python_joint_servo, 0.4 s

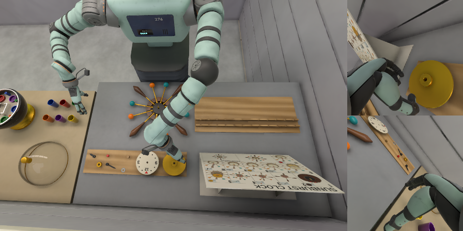R joints -10 61 13 135 72 -81 49, 380 -364 840, 0 -1 -100, 99 11 0, 81, tips 13 -10 103, 18 89 104, 3 90 105. L joints 104 21 -115 61 -124 89 -81, 625 103 807, -1 0 -100, -52 -85 0, 28, tips 13 -10 91, 13 -66 92, 5 -36 63. Torso joints 198. Base. Camera 731 146 1619, -35 -7 -93, -4 100 -6
right.servo_j([-0.170, 1.064, 0.220, 2.353, 1.253, -1.418, 0.857])
right.gripper.move(0.081)
right.move_thumb(0.013, -0.010, 0.103)
right.move_index(0.018, 0.089, 0.104)
right.move_middle(0.003, 0.090, 0.105)
left.servo_j([1.816, 0.358, -2.006, 1.056, -2.170, 1.560, -1.420])
left.gripper.move(0.028)
left.move_thumb(0.013, -0.010, 0.091)
left.move_index(0.013, -0.066, 0.092)
left.move_middle(0.005, -0.036, 0.063)
torso.move(0.198)
base.move(0.000, 0.000, 0.000)

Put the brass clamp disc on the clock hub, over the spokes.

right.servo_j([-0.171, 1.063, 0.221, 2.353, 1.253, -1.417, 0.857])
left.servo_j([1.774, 0.367, -1.998, 1.018, -2.207, 1.402, -1.506])
left.gripper.move(0.026)
left.move_thumb(0.013, -0.012, 0.091)
left.move_index(0.013, -0.066, 0.091)
